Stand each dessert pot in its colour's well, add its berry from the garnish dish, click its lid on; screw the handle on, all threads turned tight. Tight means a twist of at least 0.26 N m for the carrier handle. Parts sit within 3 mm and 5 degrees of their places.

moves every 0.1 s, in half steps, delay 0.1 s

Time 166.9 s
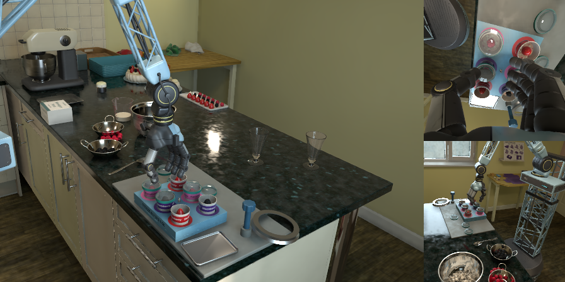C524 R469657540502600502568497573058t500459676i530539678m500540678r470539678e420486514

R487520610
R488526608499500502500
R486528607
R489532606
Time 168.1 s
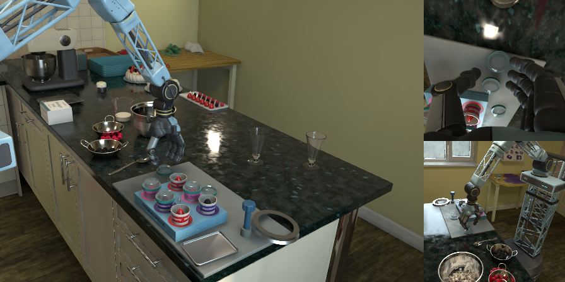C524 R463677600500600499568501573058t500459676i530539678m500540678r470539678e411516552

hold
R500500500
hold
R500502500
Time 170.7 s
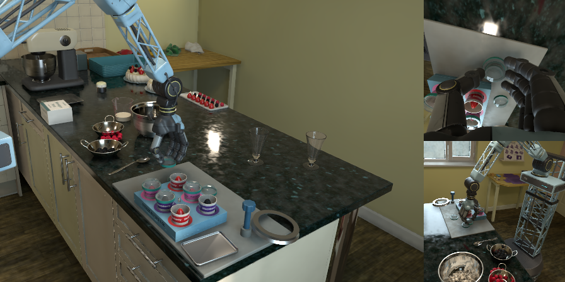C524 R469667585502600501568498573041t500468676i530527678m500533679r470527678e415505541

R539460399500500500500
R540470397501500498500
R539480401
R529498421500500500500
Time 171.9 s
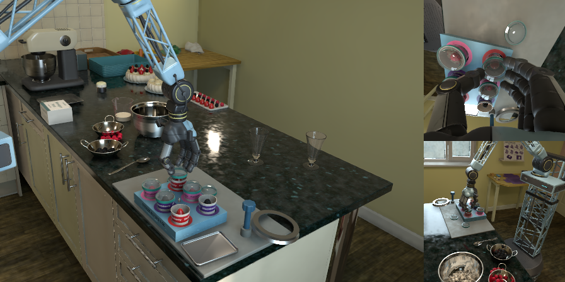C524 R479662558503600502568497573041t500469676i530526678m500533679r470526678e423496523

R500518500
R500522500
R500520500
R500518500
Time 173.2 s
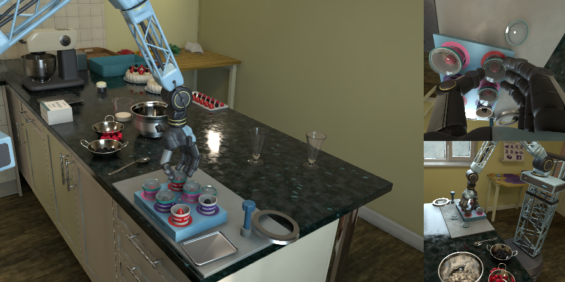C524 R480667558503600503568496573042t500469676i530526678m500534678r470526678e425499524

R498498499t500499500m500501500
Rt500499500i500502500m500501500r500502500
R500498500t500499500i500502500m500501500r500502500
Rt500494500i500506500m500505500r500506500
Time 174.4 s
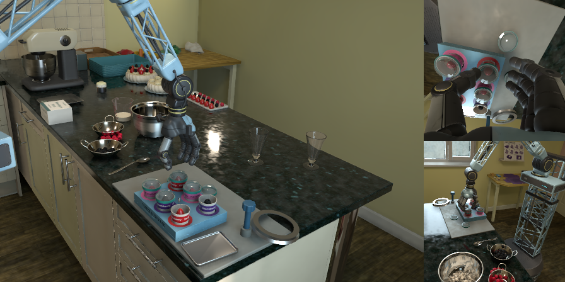C524 R477663570501600501568499573058t500459676i530539678m500540678r470539678e420502533

R490566566497500501500
R493560544
R497546522
R498524506
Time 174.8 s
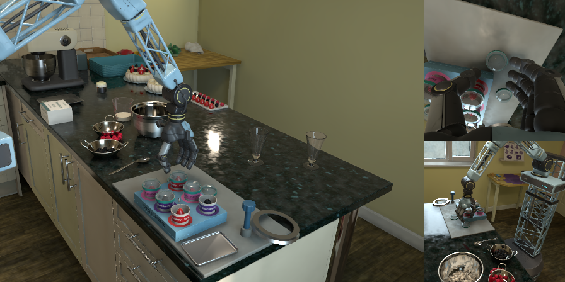C524 R476675582500600499568501573058t500459676i530539678m500540678r470539678e421513542

R500508500
hold
hold
R500514500
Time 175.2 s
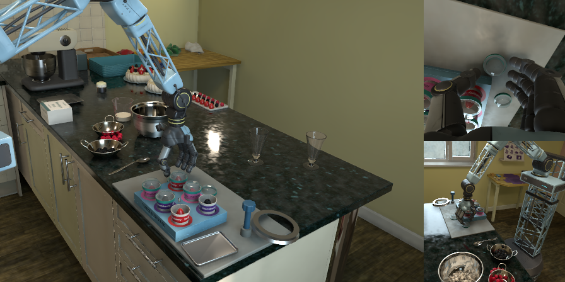C524 R475677583500600499568500573057t500459676i530539678m500540678r470539678e421514542

R500528500
R500536500
R500530500
R501518498
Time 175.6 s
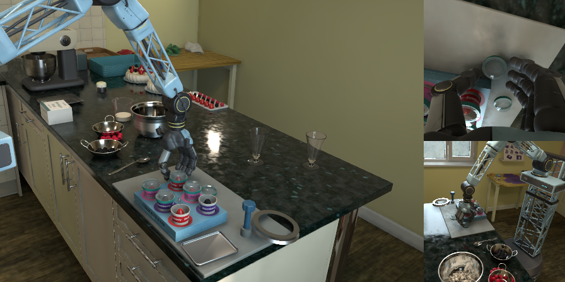C524 R476683583500600499568501573057t500459676i530539678m500540678r470539678e423519544

hold
R500500500
hold
Rt500501500i500499500m500499500r500499500
Rt500505500i500495500m500495500r500495500
Rt500508500i500492500m500492500r500492500
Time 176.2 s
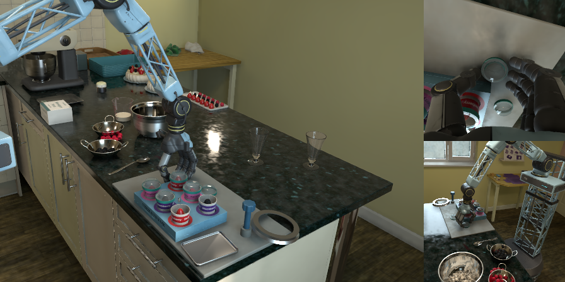C524 R476684583500600499568500573057t500459676i530538678m500540678r470539678e423519544

Rt500511500i500489500m500489500r500489500
Rt500501500i500500501m500499500r500500501
Rt500504499i500499500m500498500r500499500
R500496500t500505499i500500499m500497499r500500499
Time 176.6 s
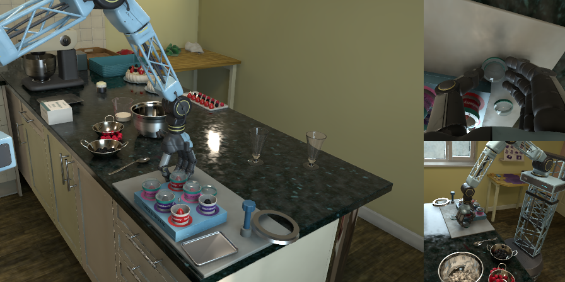C524 R476684583500600499568500573044t500466676i530531678m500533678r470532678e423519544

R500480500t500506499i500497499r500497499
R500458500m500496499
R500428500i500498500m500495499r500498500
R502408494t500504499m500494499
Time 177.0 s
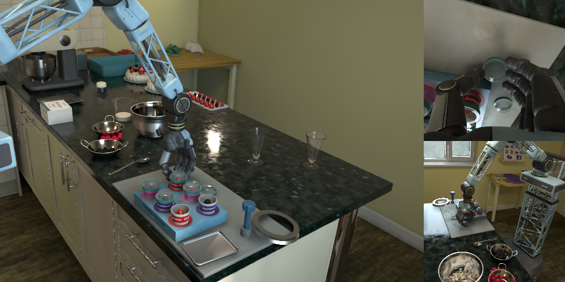C524 R476679583500600499568500573042t500468675i530529677m500534678r470530677e421513542

R512402477500496500500
R525412454500492500500i500499500r500499500
R538434428500490500500
R547454413500490500500m500494499
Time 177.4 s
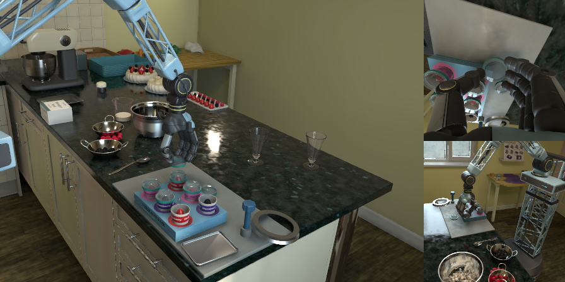C524 R479660577501600500566499575041t500469675i530528677m500533678r470529677e419499532

R550474405502488501500
R553484402502488501500
R552494399500488500500
R552500399500490500500
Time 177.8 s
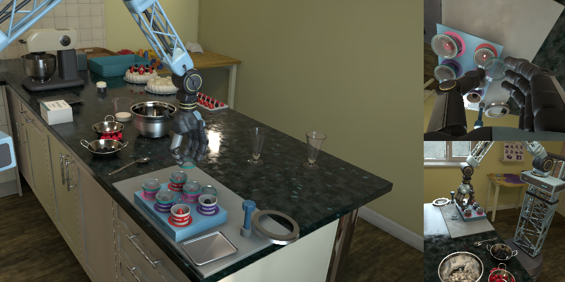C524 R489655557501600501559498581041t500469675i530528677m500533678r470528677e426495518

R551508401500490500500
R553512402500488500500
R550520405503488499500
R547524413503490499500
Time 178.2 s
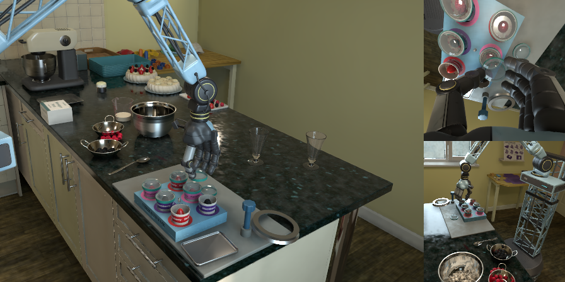C524 R500656537501600502552498585041t500469675i530528677m500533678r470528677e435496504

R534528431501492498500
R521528457501494498500
R508518482500496500500
R502506494500498500500
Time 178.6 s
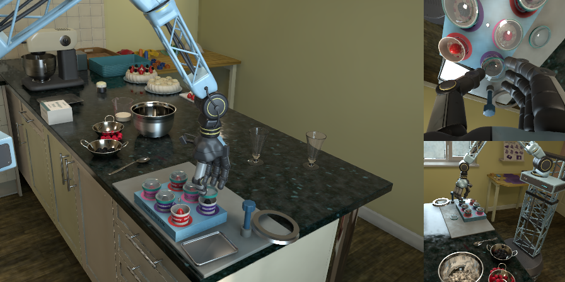C524 R506662524502600503548496588041t500469675i530528677m500533678r470528677e441499497

hold
R499500502
hold
R499510497
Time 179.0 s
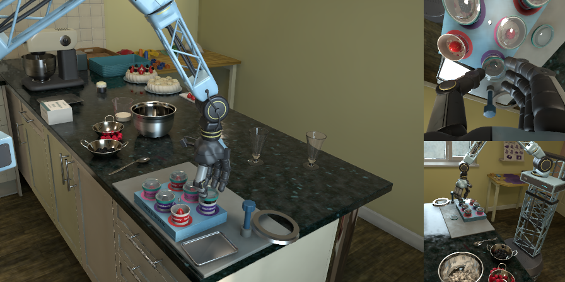C524 R506662524502600503547496588041t500469675i530528677m500533678r470528677e441499497

R495518496
R495522496
R498520499
R500520500
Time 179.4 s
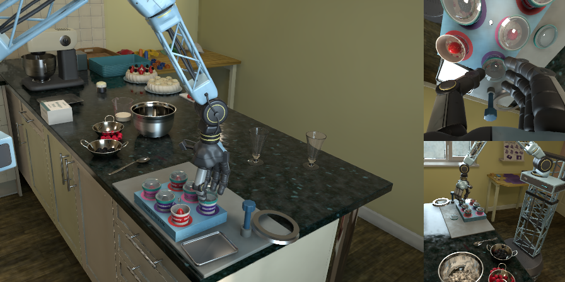C524 R506666523502600503547497588041t500469675i530528677m500533678r470528677e443501498

R500522500
R500524500
R498530499
R498530499
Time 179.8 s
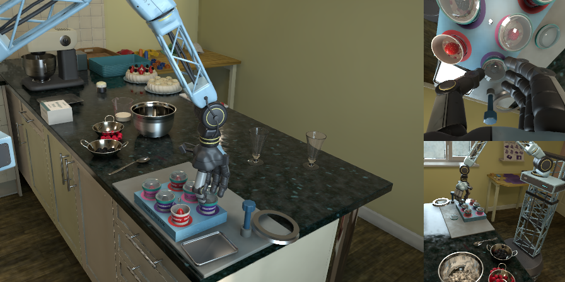C524 R506667523503600504547495588041t500468675i530528677m500533677r470528677e444502497

hold
hold
R498512499t500503500m500497501
R498498499t500500501m500499500
R500496500t500499500i500501500m500501500r500501500
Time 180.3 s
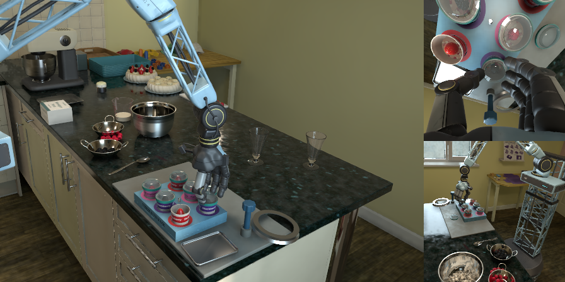C524 R506667523503600504547495588042t500468675i530528677m500533677r470528677e443502497

hold
Rt500499499i500502500m500501499r500502500
Rt500499500i500502500m500501500r500502500
Rt500495500i500506500m500505500r500506500
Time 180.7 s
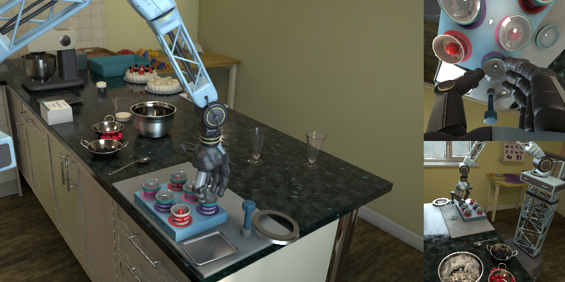C524 R506667523502600503547496588045t500466675i530529677m500535677r470530677e443502498

R500496500t500493501i500509501m500506501r500509501
R500480500
R500462506500498500500t500495501i500506501e480476504
R500460538500486500500i500503500m500500501
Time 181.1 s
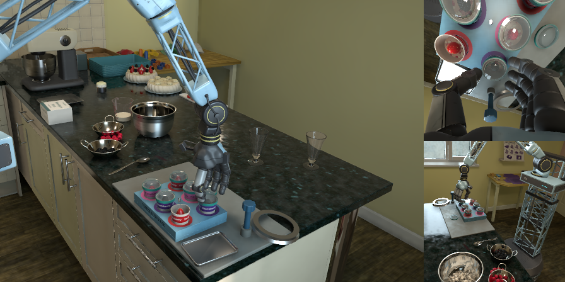C524 R506663524502600503547496588057t500460676i530538678m500540678r470538678e441499498

R502474575497472501500
R505496601496464501500r500501500
R506514612496462501500m500499500
R502530611497464501500
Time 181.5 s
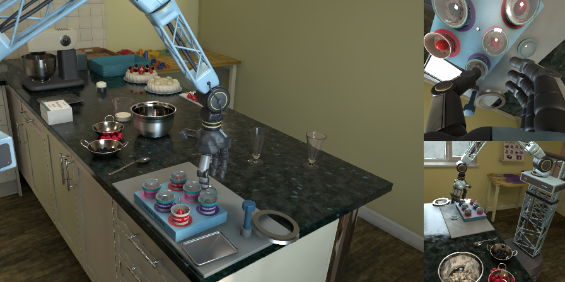C524 R506661542501600501525499597057t500459676i530539678m500540678r470539678e440503506

R505538608497466501500
R505550601498468499500
R503558588498470499500
R500558555500478500500
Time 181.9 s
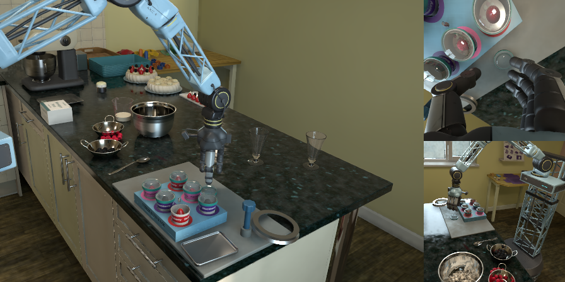C524 R507671563500600499502501600057t500459676i530539678m500540678r470539678e443516518

R500550525501488498500
R502530505
R499510502
hold
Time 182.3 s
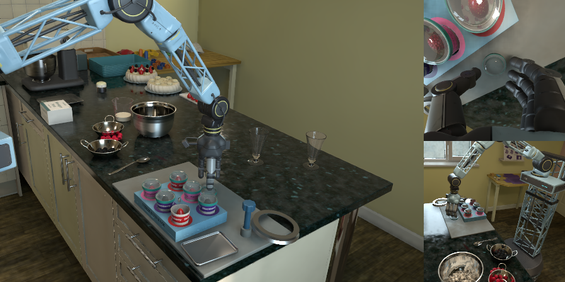C524 R507677566501600499497501600057t500459676i530539678m500540678r470539678e444522521

hold
R499514496
R499528496
R499536497
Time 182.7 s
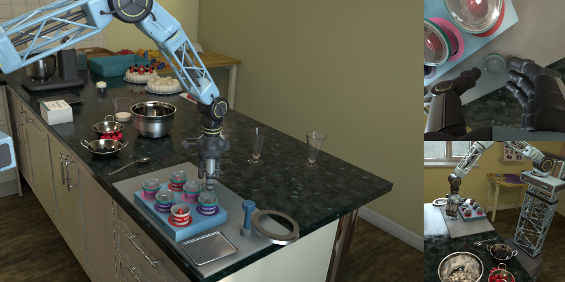C524 R507680566501600499497501600057t500459676i530539678m500540678r470539678e445524521

R498530499
R498518499
hold
hold
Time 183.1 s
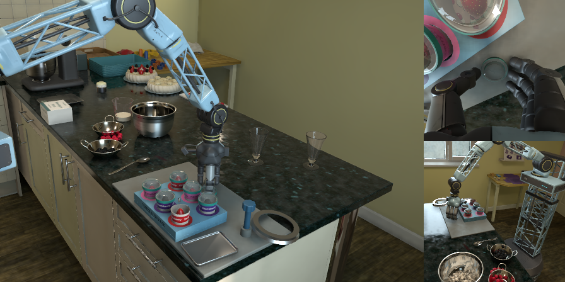C524 R507684566501600499497501600057t500459676i530539678m500540678r470539678e446527521

hold
Rt500504500i500497500m500496500r500496500
Rt500507500i500493500m500493500r500493500
Rt500510500i500490500m500490500r500490500
Rt500501500i500499500m500499500r500499500
Rt500505499i500498500m500497500r500498500
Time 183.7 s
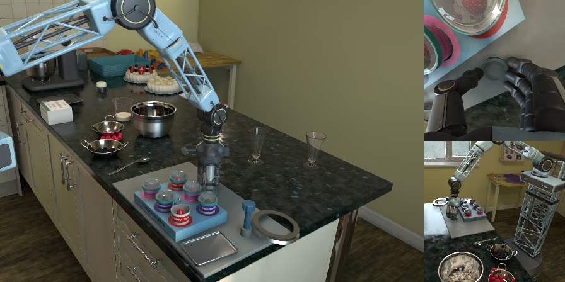C524 R507684566501600499497501600044t500465676i530532678m500533678r470531678e446527521

Rt500506498i500499499m500497499r500498499
R500488500i500497499m500496499
R500468500m500496499r500497499
R499438496500496500500i500498500m500495499
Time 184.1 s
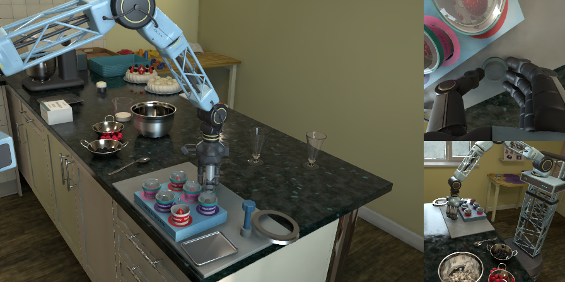C524 R507682566501600499497501600043t500468675i530531677m500534678r470530677e445525521

R497410490500492500500m500494499
R489398471501486503500t500503500
R479404444501476503500r500499500
R470426416501468503500t500504500
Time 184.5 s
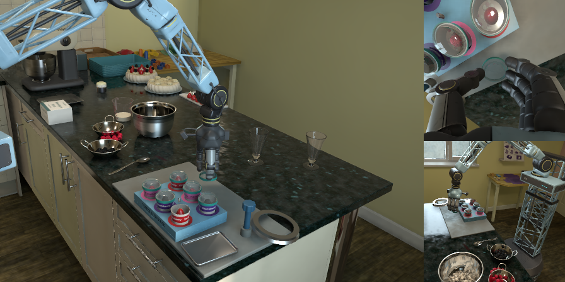C524 R505663560501600500487500599042t500468675i530530677m500533678r470529677e441509512

R465450401502464501500i500499500
R461472393502462501500m500494499r500499500
R458488390501460503500t500504499
R456500388501460504500
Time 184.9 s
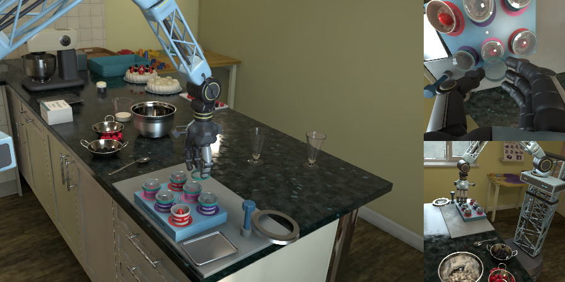C524 R497655539501600502461498592041t500469675i530529677m500533678r470528677e439495495

R457508386501462503500
R460516391501462503500
R460524395501462503500
R469526413499466502500
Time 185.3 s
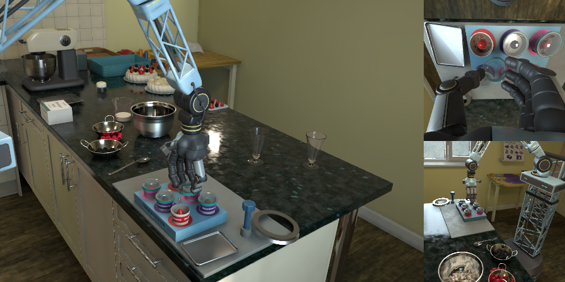C524 R488659516499600503437497578041t500469675i530529677m500533679r470528677e440491478

R479524440499474502500
R488516468499482502500
R494510487
hold
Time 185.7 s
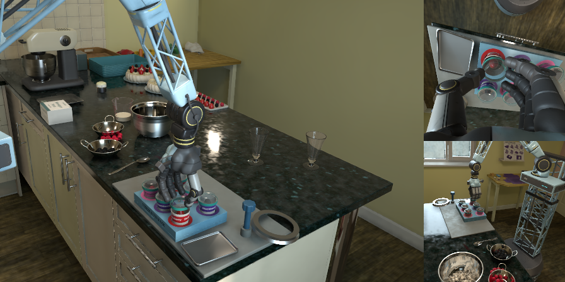C524 R485662508498600503427496568041t500469675i530529677m500534679r470528677e442492472

Ri500499500m500492498r500499500
hold
R500504500
R503514499
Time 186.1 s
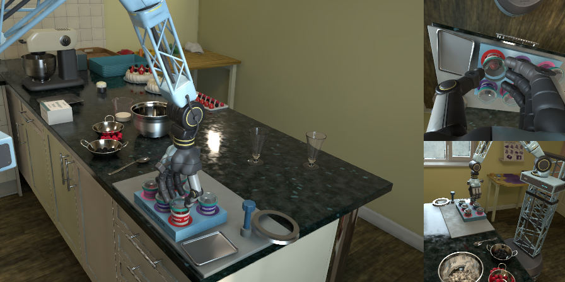C524 R485663508498600503427496568042t500468675i530528677m500533679r470527677e442492472

R503520497
R501520498
R500518500
R498520499
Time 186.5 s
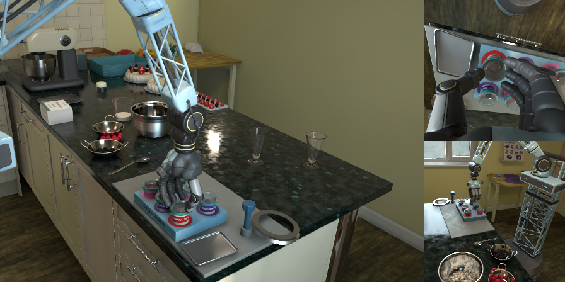C524 R486667507498600503427496568042t500468675i530528677m500534679r470527677e444495473

R500522500
R498526499m500493499
R498528499
hold
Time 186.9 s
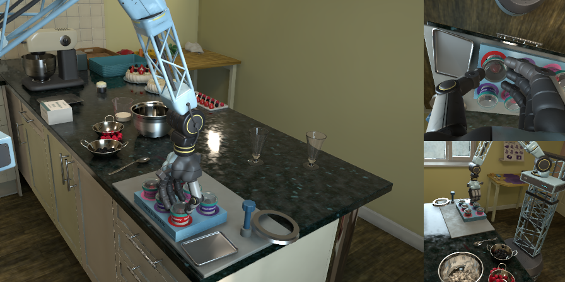C524 R486668507498600503427497568042t500469674i530528677m500535677r470527677e445496473

hold
R498510499i500501500m500493500r500501500
R498498499t500498501i500504501m500497501r500505501
R497496501t500493501i500508501m500501500r500509501
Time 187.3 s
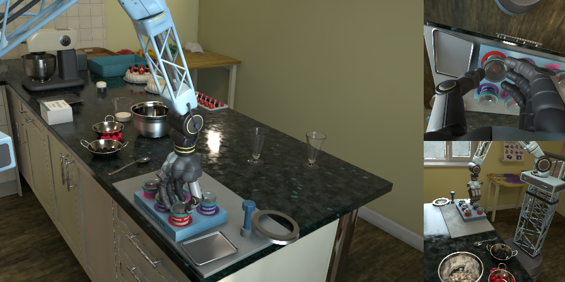C524 R486667507498600503427496568043t500469675i530529677m500535678r470528677e445496472

Rt500491501i500509501m500502500r500509501
Rt500491501i500506500m500503500
Rt500495500m500502500
Rt500498500r500502500
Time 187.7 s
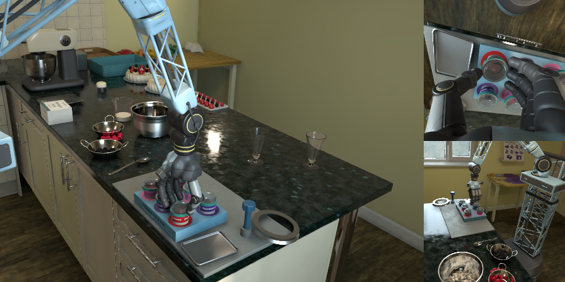C524 R485667507498600503427496568054t500460676i530537678m500537678r470536678e445495473

R500496500
R500478500
R507460498500498500500
R537448498500490500500
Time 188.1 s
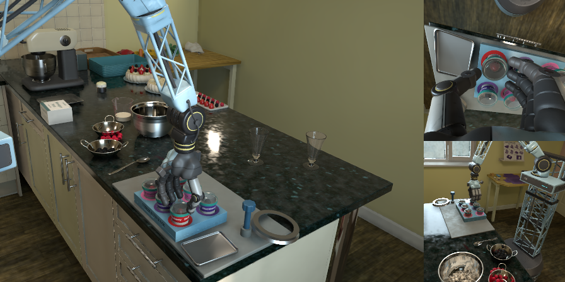C524 R486663507498600503427497568054t500460676i530537678m500538678r470537678e443493472

R575448498499482497500e501496473
R604460498499478497500e516516474
R615474498498476499500e529534476
R618486496498476499500
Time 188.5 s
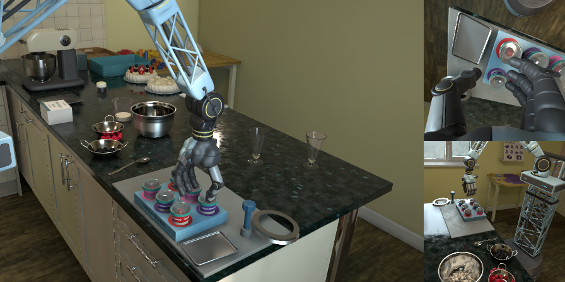C524 R504654507498600501418498556054t500460676i530537678m500538678r470538678e445495466

R620488497499476497500
R617494498499478497500
R611498498499478496500
R587506499501480496500
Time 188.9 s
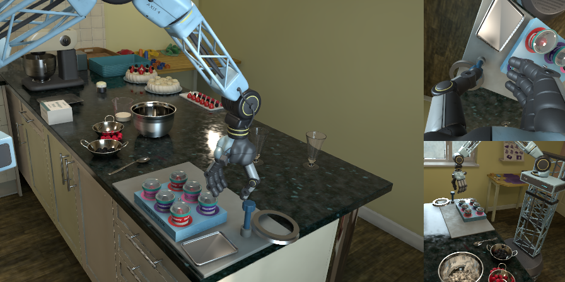C524 R528653506499600500409499542054t500460676i530537678m500538678r470538678e454507463

R560512498501484496500
R530508500
R510502501499498497500
hold
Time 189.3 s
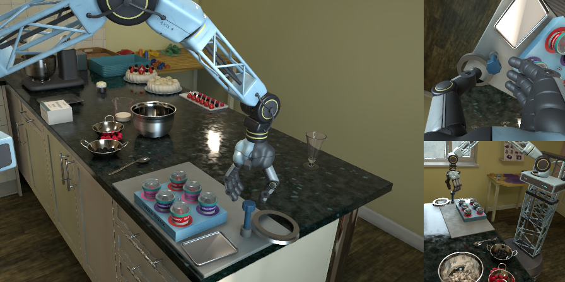C524 R537654506500600501406499535054t500460676i530537678m500538678r470538678e457513462

hold
R499512497
R499524497
R501534498
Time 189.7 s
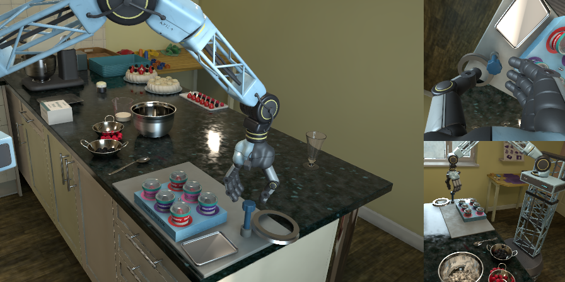C524 R536657505500600500407500535054t500460676i530537678m500538678r470538678e458514462

R503534499
R501530498
R498522499
hold
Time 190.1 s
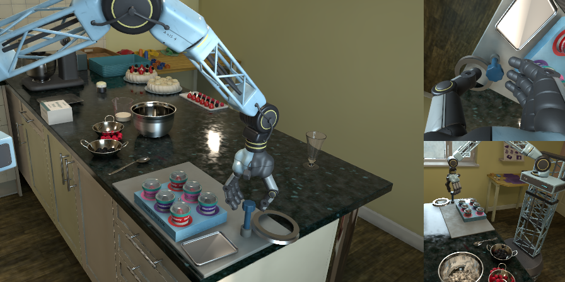C524 R537663505500600500407500536054t500460676i530537678m500538678r470538678e460518463

hold
R500500500
hold
Rt500501500i500498500m500498500r500498500
Rt500505500i500495500m500495500r500495500
Rt500508500i500492500m500491500r500491500
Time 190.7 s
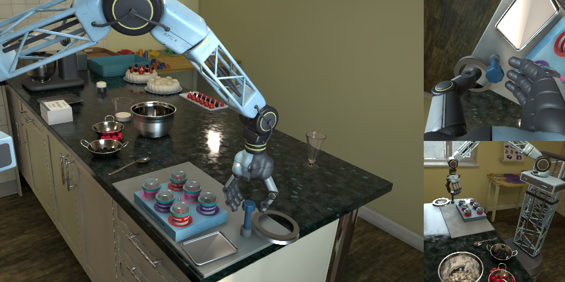C524 R537663505500600500407500536052t500461676i530536678m500536678r470536678e460518463

Rt500511500i500489500m500489500r500489500
Rt500503500i500499500m500498500r500499500
Rt500510498i500495499m500495499r500495499
Rt500517494i500492497m500492497r500492497
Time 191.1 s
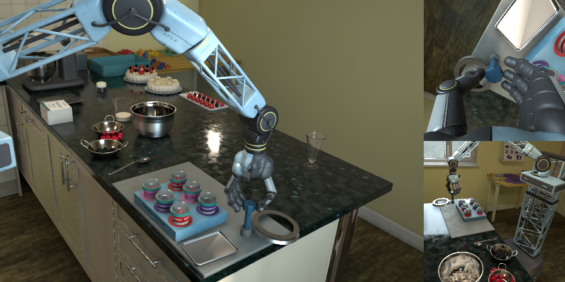C524 R537663505500600500407500536038t500468676i530529678m500529678r470529678e460518463

Rt500523492i500488497m500488497r500488497
R500496500t500519493m500486496
R500480500t500517494i500492499m500480495r500493499
R498460499500498500500t500514495m500477494r500495499
